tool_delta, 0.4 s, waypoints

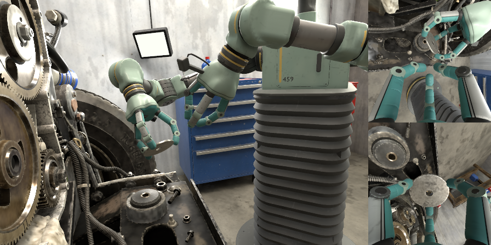R -78 186 572, 38 79 -49, 68 -60 -43, 76, tips 0 -47 146, 40 23 146, -39 22 146. L 16 116 538, -51 81 30, -56 -58 59, 18, tips 0 18 145, 14 -8 144, -14 -8 144. Camera 377, -1 22 98, 100 6 0

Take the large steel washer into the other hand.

R506523500484495503485t500513498i482489496m516491497 L517506528484503506507t500503501i504498502m496498502
